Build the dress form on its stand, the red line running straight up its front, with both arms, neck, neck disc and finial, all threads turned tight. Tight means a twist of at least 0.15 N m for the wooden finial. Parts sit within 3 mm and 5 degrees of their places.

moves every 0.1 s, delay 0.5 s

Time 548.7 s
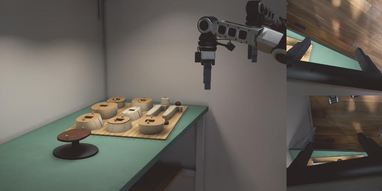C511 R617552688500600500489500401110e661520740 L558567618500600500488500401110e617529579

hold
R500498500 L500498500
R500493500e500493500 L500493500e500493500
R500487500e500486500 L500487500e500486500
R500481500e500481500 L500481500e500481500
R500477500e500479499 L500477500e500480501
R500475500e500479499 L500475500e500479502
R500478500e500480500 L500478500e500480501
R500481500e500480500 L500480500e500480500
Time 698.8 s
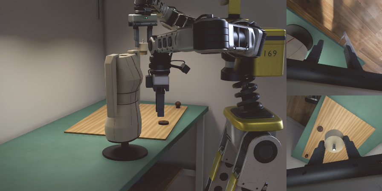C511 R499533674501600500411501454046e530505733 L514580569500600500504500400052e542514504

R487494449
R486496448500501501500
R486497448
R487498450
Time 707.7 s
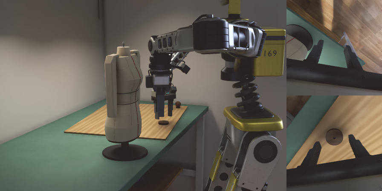C511 R524621707500600500423500436069e566526751 L514580569500600500504500400052e542514504

R500500500500499500460
R500500500500499500460
R500500500500500500460
R500500500500501500490
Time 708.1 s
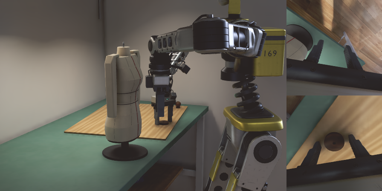C511 R524627707500600500423500436069e562528750 L514580569500600500504500400052e542514504

R500498500500500500490
R500492500500500500490
R499483500
R499469500
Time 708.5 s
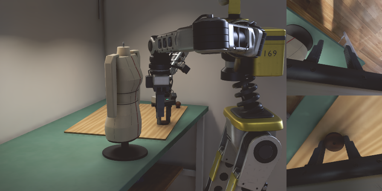C511 R524627707500600500424500436046e562528750 L514580569500600500504500400052e542514504

R499456499
R497451493500499500500
R493452487
R487454480500498499500
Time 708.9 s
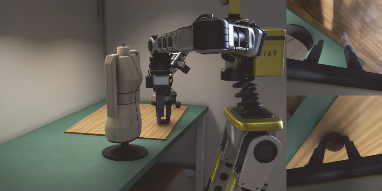C511 R524623707500600500423500436046e564527751 L514580569500600500504500400052e542514504

R483456474500497499500
R483457471500497500500
R484457471500497500500e465489493 Le500500501
R486457470500497500500
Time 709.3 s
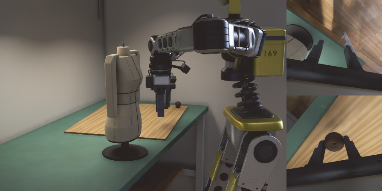C511 R523605705499600500424500435046e571525752 L514580569500600500504500400052e542514504

R487456470500497500500
R488457470500497500500
R488457470500497500500
R488457470500497500500
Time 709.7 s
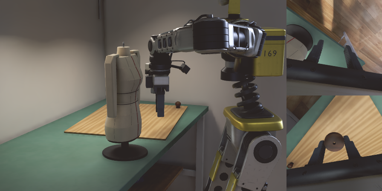C511 R516585694500600500426500432046e562523751 L514580569500600500504500400052e542514504

R487457470500497500500e470474477
R487457470499497500500e474472475
R488457469499497500500
R488458469500497500500
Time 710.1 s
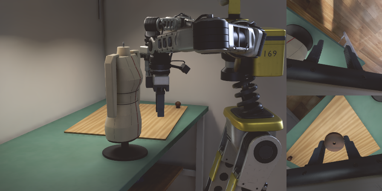C511 R509564679500600501430500429046e542514743 L514580569500600500504500400052e542514504

R487460468500497500500
R485466464500497500500
R483473459500497500500
R482479455500497500500e481481455
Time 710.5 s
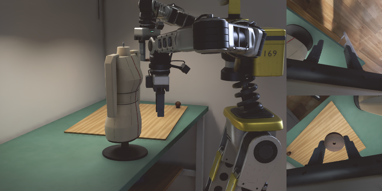C511 R504544666500600500433500425046e530502732 L514580569500600500504500400052e542514504

R481483453500497501500e484483453
R481487452500497501500e485488452
R480492452499497500500e487493450
R480497453499498500500
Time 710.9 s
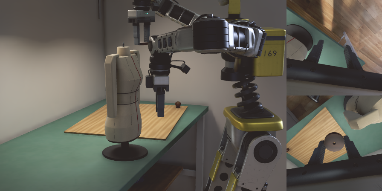C511 R497529650501600500437501422046e520493715 L514580569500600500504500400052e542514504

R482502457500498501500
R488504470500498501500
R493505483
R496503494
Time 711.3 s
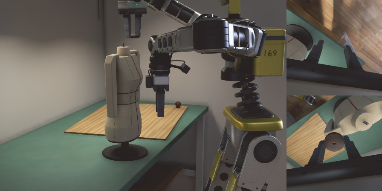C511 R489523629501600500441501420046e513487693 L514580569500600500504500400052e542514504

hold
hold
hold
hold
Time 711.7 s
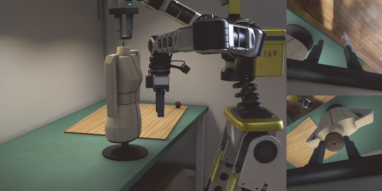C511 R484524615500600501443501418046e511487678 L514580569500600500504500400052e542514504

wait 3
R500501500
R501503501
R501504501
R500504500
R499503499
R499502499
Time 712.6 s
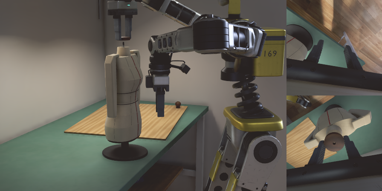C511 R483524614500600500442500418046e511488678 L514580569500600500504500400052e542514504

R500502499
R501501500
R501501501
hold
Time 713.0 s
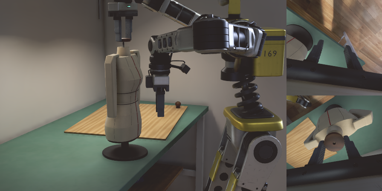C511 R483525615500600500442500418046e511488679 L514580569500600500504500400052e542514504

R500501501
R499501501
R499502500
R500504500
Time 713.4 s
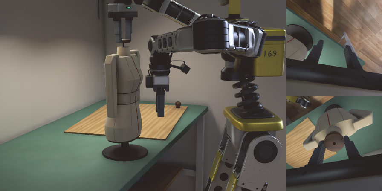C511 R483526614500600500442500418046e510489679 L514580569500600500504500400052e542514504

R501505500
R500505500
R500506500
R500506500
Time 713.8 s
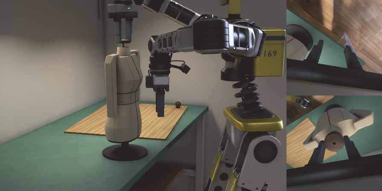C511 R483527615500600500442500418046e510489679 L514580569500600500504500400052e542514504

R500504500
R500503500
hold
hold
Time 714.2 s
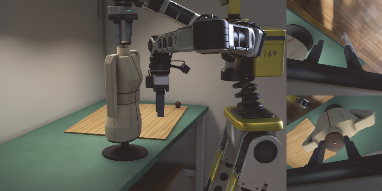C511 R483529615500600500442500418046e510490680 L514580569500600500504500400052e542514504

R500500500
hold
hold
hold
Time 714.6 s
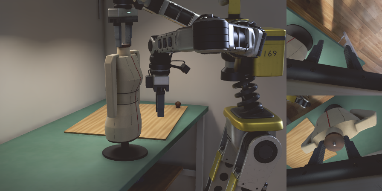C511 R483530615500600500442500418046e510490680 L514580569500600500504500400052e542514504

R500500500500500500522
R500501500
hold
R500501500
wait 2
R500497500
R500493500
R501489502
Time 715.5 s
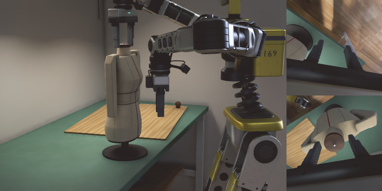C511 R483530615500600500442500418068e510491680 L514580569500600500504500400052e542514504

R503485509
R507484520500501500480
R512489534500503500500e509491535
R516497544500504500500e514490546
R518502548500504500500e516496550
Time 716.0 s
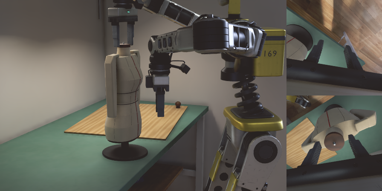C511 R483529615500600500442500418068e510490680 L514580569500600500504500400052e542514504

R518507548500504500500e516504550
R518513548500504499500e516510548
R517517547500504499500e518514547
R517520547501504500500e521516544
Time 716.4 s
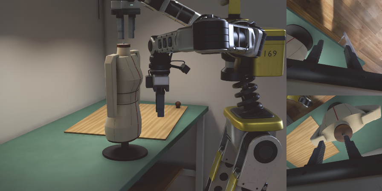C511 R487523626500600500440500420048e514486694 L514580569500600500504500400052e542514504

R517521546501504500500e524519542
R516523545500504499500e527521540
R516525545500504499500
R516525544501504500500
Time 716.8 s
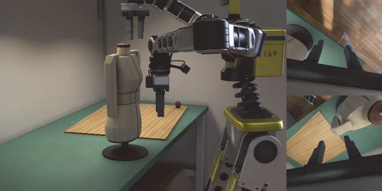C511 R495527647500600500435500424048e522489716 L514580569500600500504500400052e542514504

R516525543501504500500
R516525544500504499500
R516525544500504499500
R516525544501504500500
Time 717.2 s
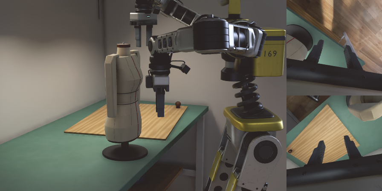C511 R502536665500600500431500427048e531496730 L514580569500600500504500400052e542514504

R516526543501504500500
R517525544500504500500
R516525544500504500500
R516525544501504500500
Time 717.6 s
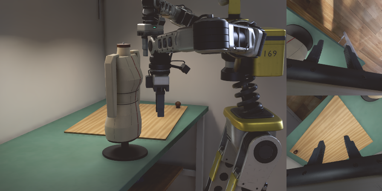C511 R510548687500600499426500432048e552511747 L514580569500600500504500400052e542514504

R516525544501504500500
R516525544500504500500e542517494
R516525544500504500500e539515492
R516525544501504500500e534511491
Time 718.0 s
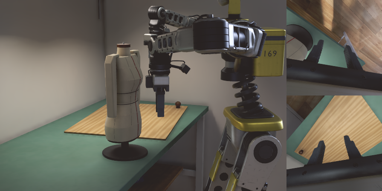C511 R516558704500600500423500436048e568520751 L514580569500600500504500400052e542514504

R516526543501504500500e530506491
R516526543500504500500e525506491
R516525544500504500500e519504492
R516525544500504500500e515504493
